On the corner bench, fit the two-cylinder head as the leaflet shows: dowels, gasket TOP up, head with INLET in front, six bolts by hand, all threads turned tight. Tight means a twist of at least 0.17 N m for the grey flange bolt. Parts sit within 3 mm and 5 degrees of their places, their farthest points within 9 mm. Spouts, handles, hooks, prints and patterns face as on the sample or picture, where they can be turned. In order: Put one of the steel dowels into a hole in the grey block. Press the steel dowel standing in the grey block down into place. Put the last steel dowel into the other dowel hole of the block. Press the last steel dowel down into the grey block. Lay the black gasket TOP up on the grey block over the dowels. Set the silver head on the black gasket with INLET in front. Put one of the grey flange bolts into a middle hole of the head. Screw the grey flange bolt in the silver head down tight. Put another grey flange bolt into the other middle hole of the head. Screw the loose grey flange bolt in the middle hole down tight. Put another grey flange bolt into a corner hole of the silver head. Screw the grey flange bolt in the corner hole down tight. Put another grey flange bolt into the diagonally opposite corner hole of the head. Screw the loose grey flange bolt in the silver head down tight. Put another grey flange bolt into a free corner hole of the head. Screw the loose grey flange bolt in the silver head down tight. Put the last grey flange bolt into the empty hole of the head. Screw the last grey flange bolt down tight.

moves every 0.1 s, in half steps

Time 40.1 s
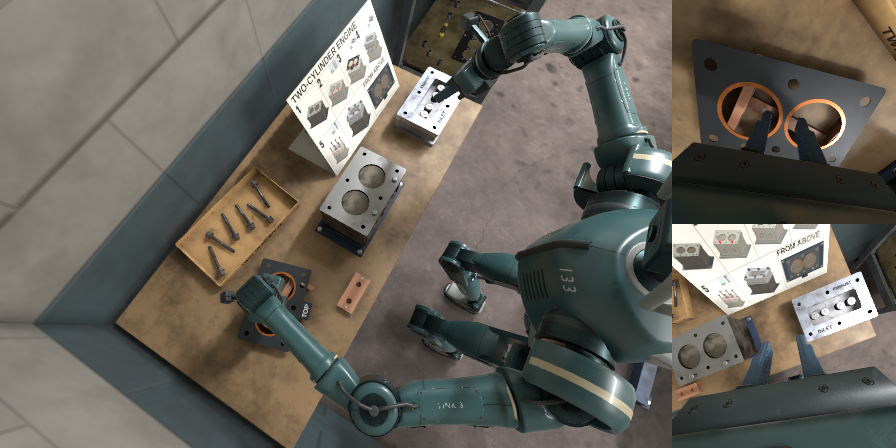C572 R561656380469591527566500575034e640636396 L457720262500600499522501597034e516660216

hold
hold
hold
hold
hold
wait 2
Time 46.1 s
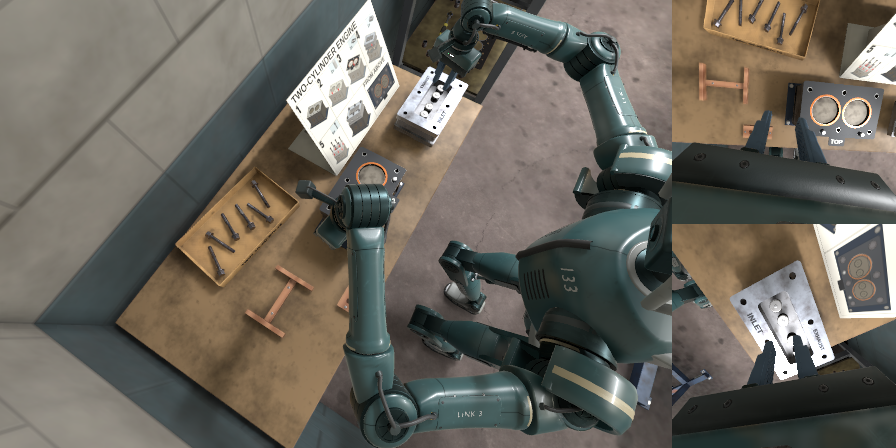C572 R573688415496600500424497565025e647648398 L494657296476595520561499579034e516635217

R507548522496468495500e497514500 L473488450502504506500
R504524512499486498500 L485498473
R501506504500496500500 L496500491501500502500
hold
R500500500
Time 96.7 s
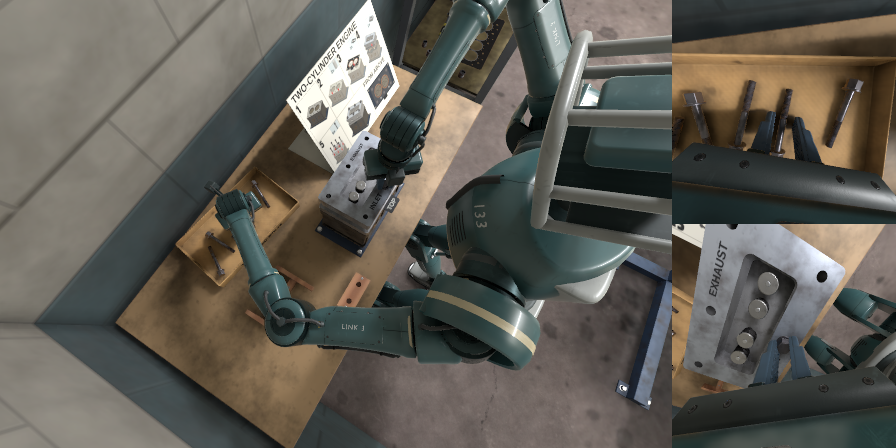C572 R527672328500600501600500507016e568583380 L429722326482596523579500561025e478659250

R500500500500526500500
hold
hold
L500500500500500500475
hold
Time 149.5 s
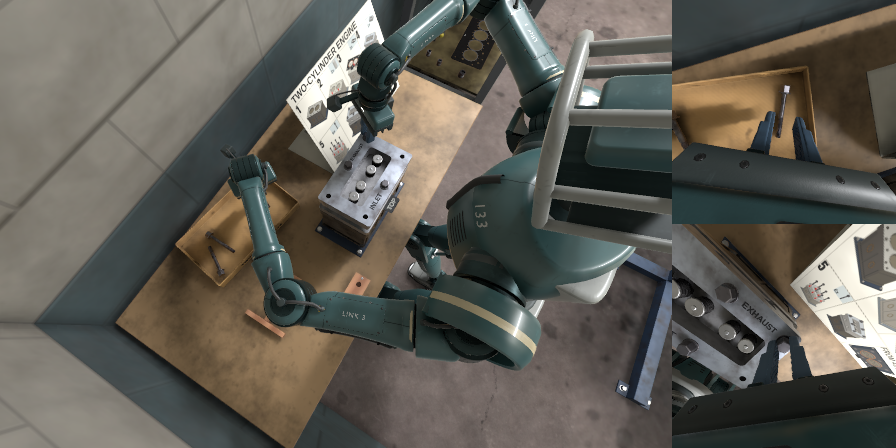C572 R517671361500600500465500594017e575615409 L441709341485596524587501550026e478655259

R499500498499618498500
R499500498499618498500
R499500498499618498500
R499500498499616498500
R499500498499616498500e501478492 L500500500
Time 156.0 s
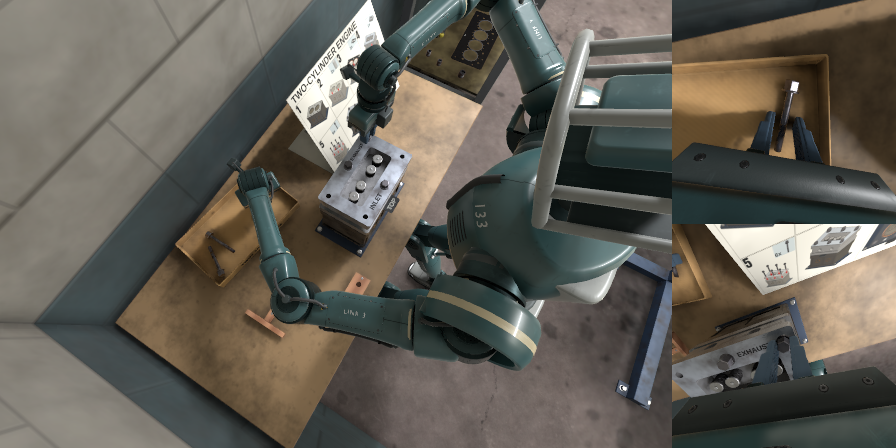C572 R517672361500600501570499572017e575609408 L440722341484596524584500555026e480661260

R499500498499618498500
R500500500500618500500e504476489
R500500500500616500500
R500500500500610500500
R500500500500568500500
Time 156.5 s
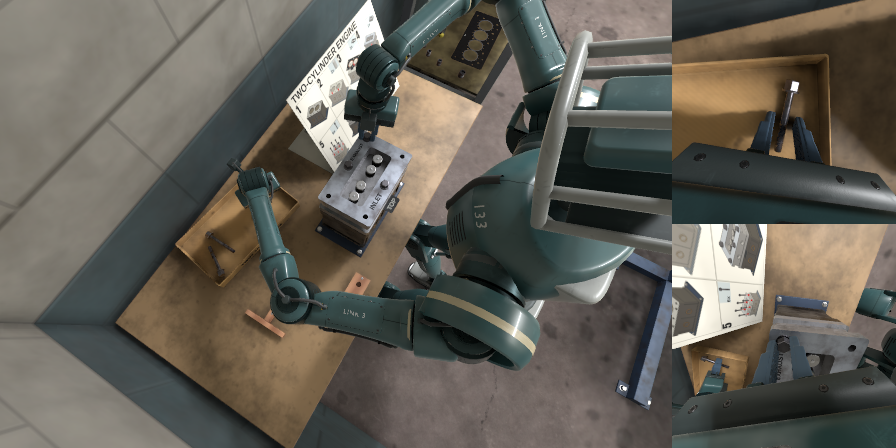C572 R517672361500600500596500471017e576604405 L440723341484596524584500555026e480661260

R500500500500524500500
hold
hold
R500500500500484500510 L500500500500498500474
R500500500500462500509
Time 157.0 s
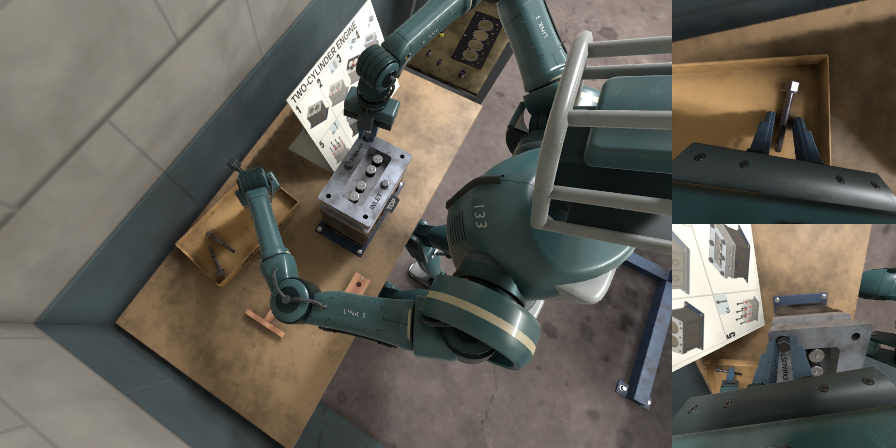C572 R517672361500600500594500465020e576604405 L440722341484596524583500555026e480661260

R500500500500428500500
R500500500500400500500e499516508
R500500500500386500500
R500500500500382500500 L500494500
R500502500498384501500 L500468500
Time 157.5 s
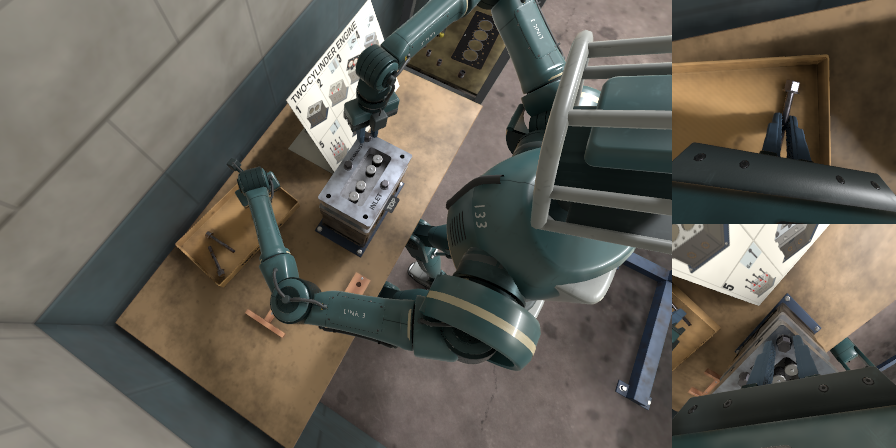C572 R517672360500600500585500553026e575609407 L440722341484596524583500556008e480661260

R500500500498382501500e499520508 L500438500
R500500500500382500500 L506424498
R500500500501384502500 L512418496
R500500500500384503500e498516504 L518418491
R501500502500382500500 L526420491500502500500
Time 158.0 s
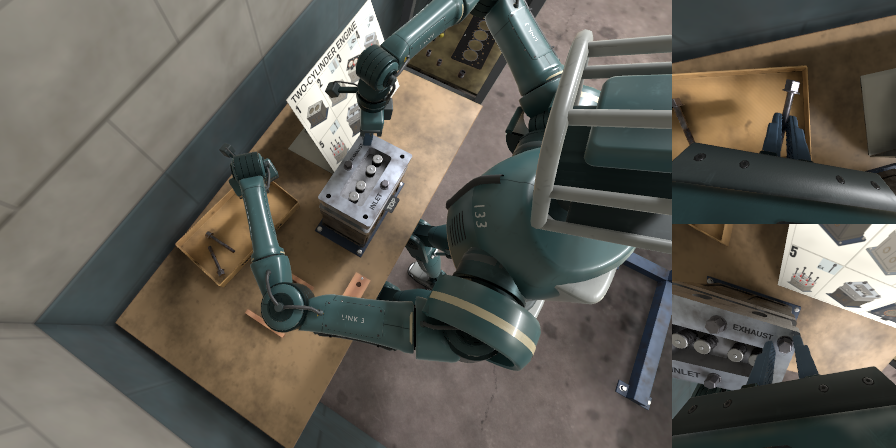C572 R517672361500600500489500599026e575614409 L443702340484596524583500556008e477652256

R500500500500382500500 L526430491
R500500500498384501500e497514502 L521444492
R500500500498384501500 L511468494
R500500500501384502500 L504490499
R500500500501384502500
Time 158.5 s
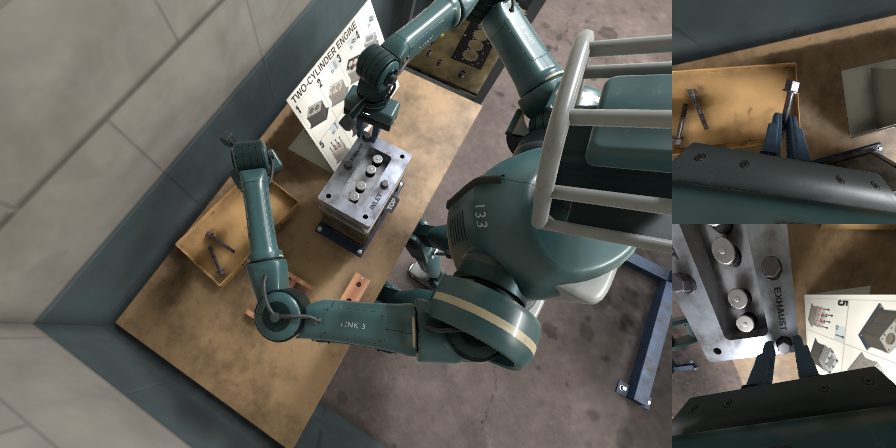C572 R517672361500600500406500534026e574619410 L447690338484596524583500555008e476647253

R500500500500382500500e498510501
R500500500500382500500
R500500500500382500500
R500500500500382500500
R500500500500384500500e500510503
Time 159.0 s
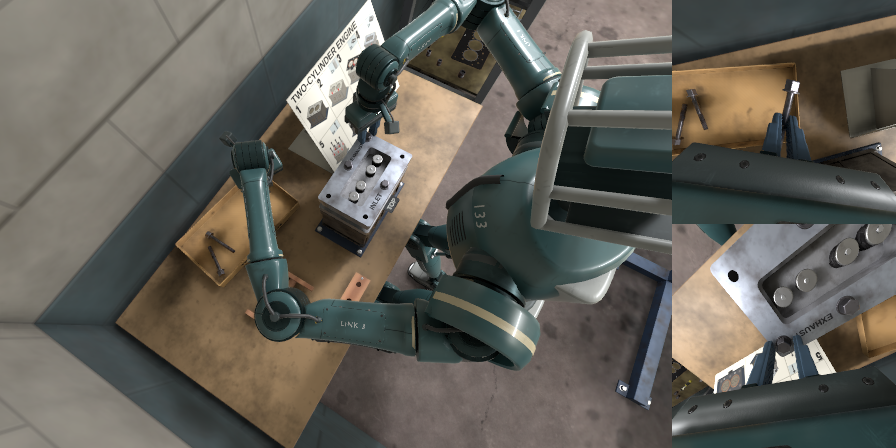C572 R517672361500600500429500430026e573623411 L448690339484596524583500555008e476647254

R500500500500384500500
R500500500500382500500
R500500500498382501500
R500500500498390501500e501504502
R500500500501432502500
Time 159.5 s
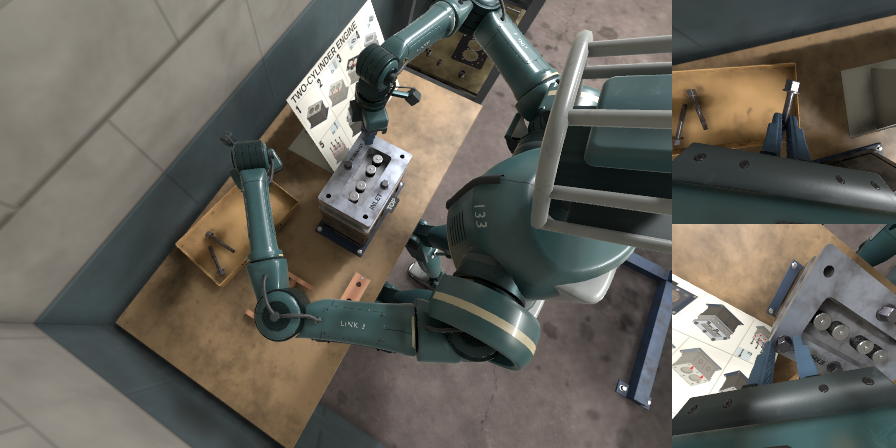C572 R517672361500600499530499405026e573626411 L448690339484596524583500555008e476647254

hold
hold
R502500499500500500500
R502500499500502500474
R500500500500516500500
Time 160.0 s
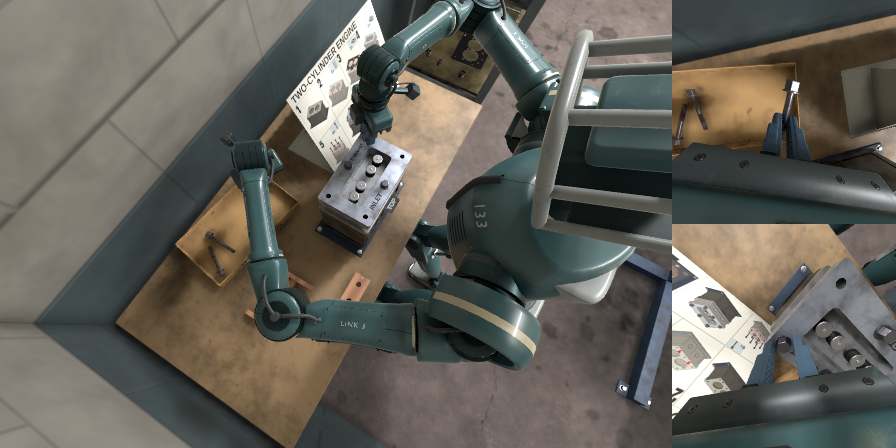C572 R517672361500600500539500408024e573625411 L448690339484596524583500555008e476647254

R498500501499536498500
R500500500499566498500
R500500500500596500500
R500500500500608500500
R499500498499610498500
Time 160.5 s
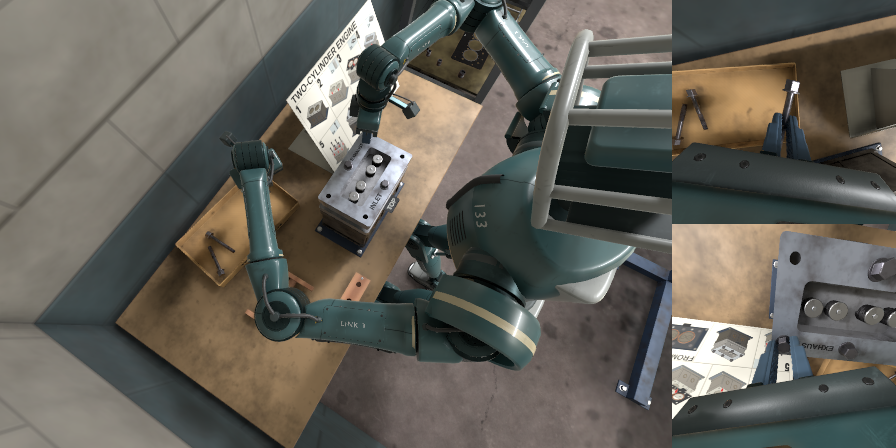C572 R517672361500600500471500404018e573624411 L448690339484596524583500555008e476647254

R499500498499610498500e500486497
R499500498500610500500
R499500498500612500500
R499502498500610500500
R499502498499610498500e503484498
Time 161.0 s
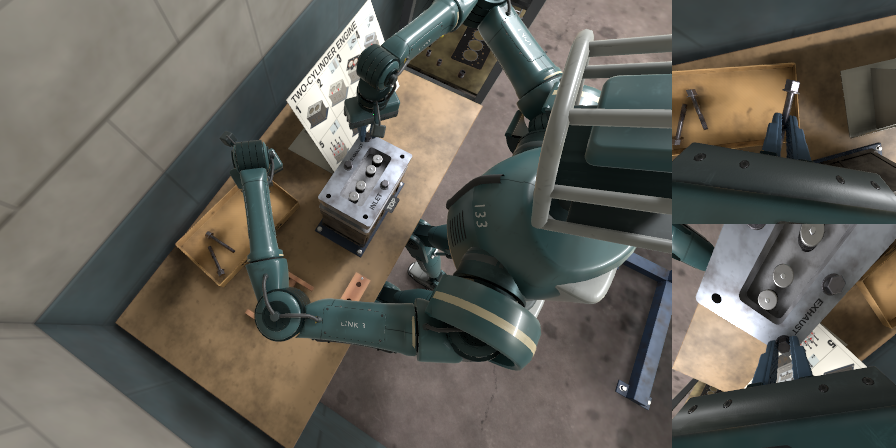C572 R517672361500600500402500478018e573621410 L448690339484596524583500555008e476647254

R499502498499612498500
R499502498499612498500
R499502498499610498500
R499502498499610498500
R499502498499610498500e501480494
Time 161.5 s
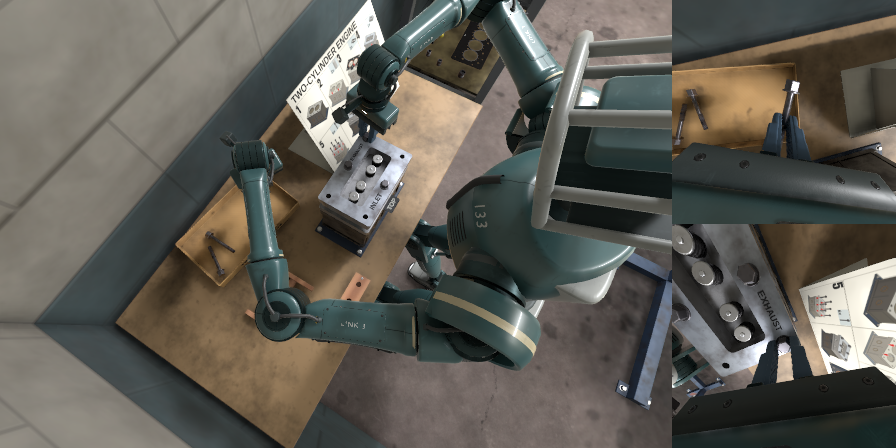C572 R517672361499600500433499575018e574617410 L448690339484596524583500555008e476647254

R499502498499610498500
R499502498499612498500
R499502498499610498500
R499502498499610498500
R499502498499610498500e502480493
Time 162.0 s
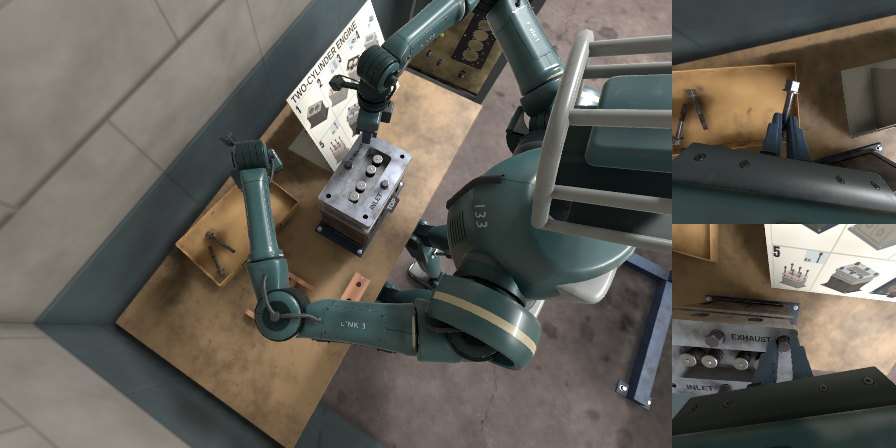C572 R517672361500600501532499595018e575613409 L448690339484596524583500555008e476647254

R499502498499610498500
R499502498499612498500
R499502498497606500500
R499502498497582500500
R499502498500556500500
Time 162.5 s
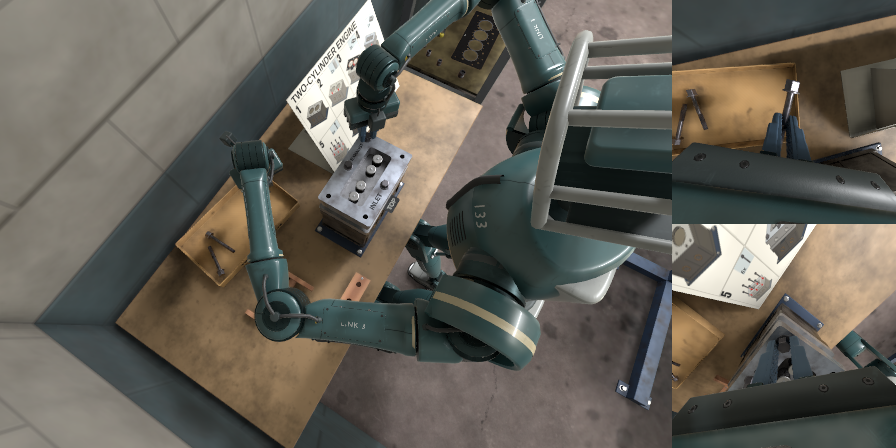C572 R517672361500600500596500527018e576608407 L448690339484596524583500555008e476647254

R499502498500544500500
R499502498500542500500
R500500500500498500500
hold
hold
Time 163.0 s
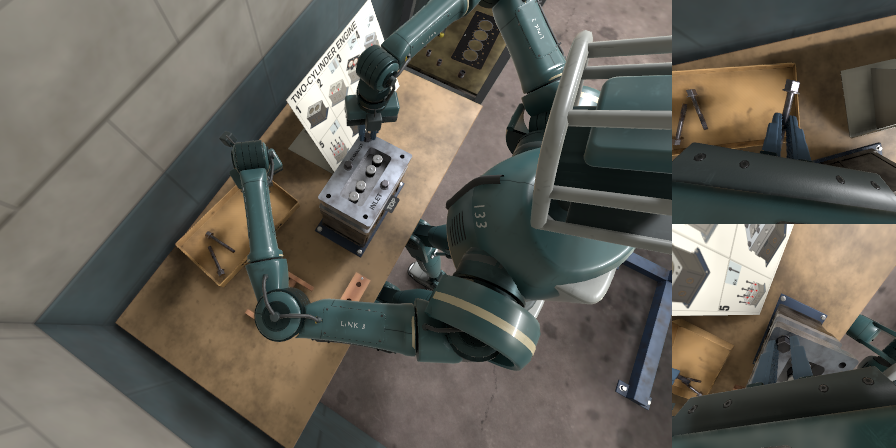C572 R517672361500600500599500512018e576607407 L447690339484596524583500555008e476647254

hold
hold
R500500500500512500500
R500500500500526500500
R500500500500534500500
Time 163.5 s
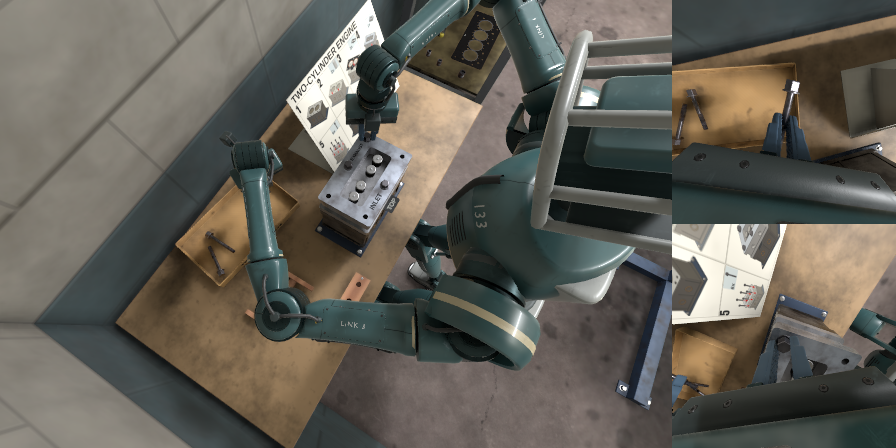C572 R517672361500600500600500500018e576607407 L448690339484596524583500555008e476647254

R500500500500534500500
R500500500500520500500
hold
R500500500500502500500
hold
R500500500500504500500
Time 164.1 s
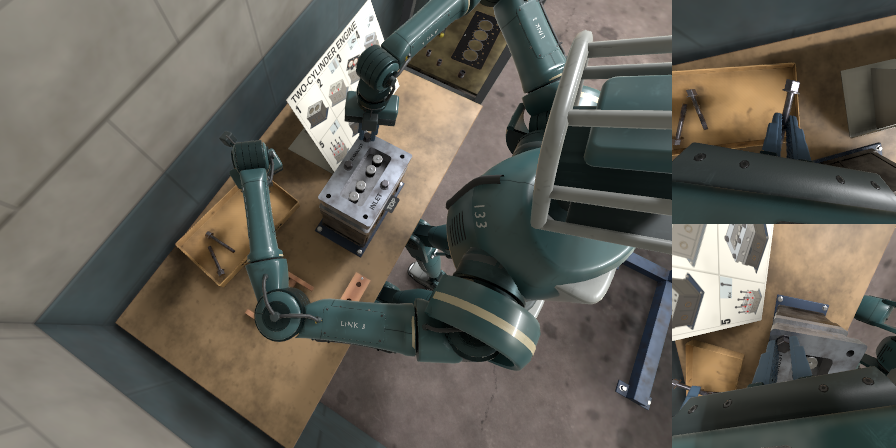C572 R517672361500600500599500488017e576606406 L448690339484596524583500555008e476647254

R500500500500514500500
R500500500500522500500
R500500500500526500500
R500500500500526500500
R500500500500516500500
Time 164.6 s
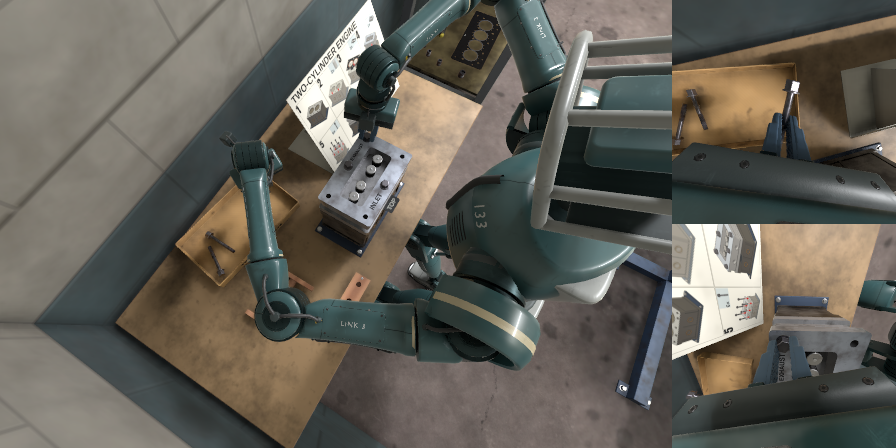C572 R517672361500600500595500470016e576605406 L448690339484596524583500555008e476647254

hold
R500500500500504500500
hold
hold
R500500500500514500500
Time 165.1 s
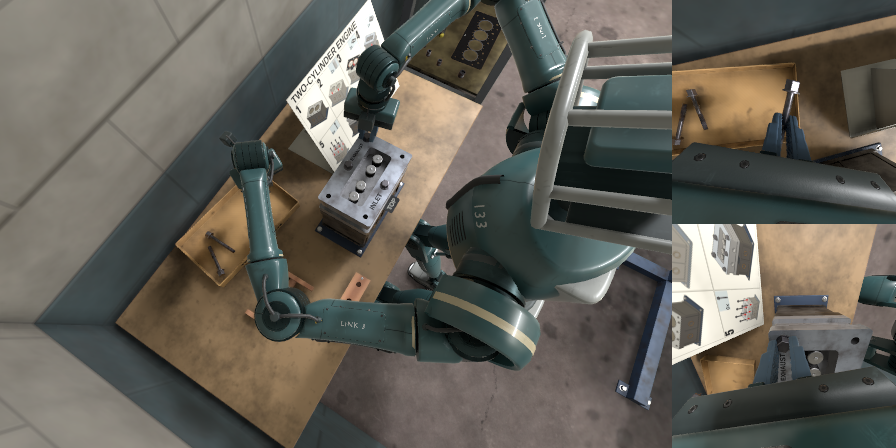C572 R517672361500600500595500468016e576605406 L447690339484596524583500555008e476647254

R500500500500524500500
R500500500500520500500
hold
hold
R500500500500504500514 L504482499502504499500
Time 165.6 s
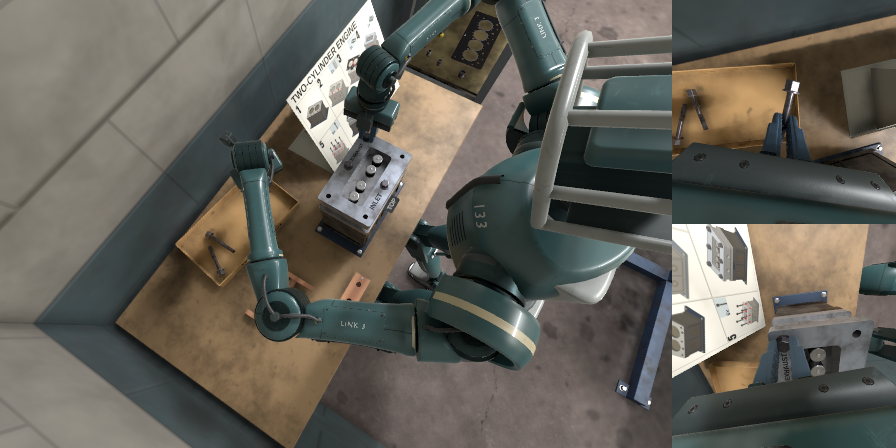C572 R517672361500600500591500458016e576605406 L447690339484596524583500555008e476647254

R500496500500502500500 L509462496505512496500
R502472499498494501500 L520446490509518496500
R499448496497482502500 L532442486512524493500
R498444487492454506500 L544442482515532494500
R499452478487426512500e517502510 L552446476520536493500
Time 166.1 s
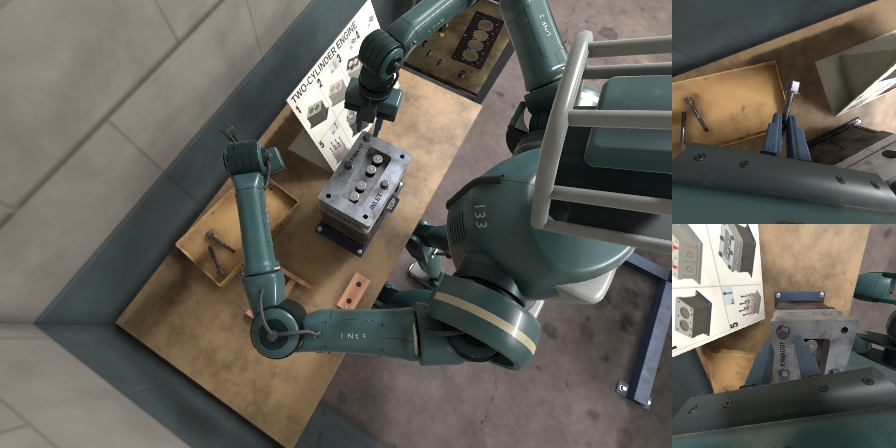C572 R517663359498600497597501474030e578603406 L455676336494593536592492537008e475644246

R499460476487416517500 L558452474522538493500
R498464474488416521500 L563454474525538494500
R498470474489416523500 L564458472528540494500
R498474477492416526500 L566462471529540496500
R497474475494416529500 L567464470530540497500
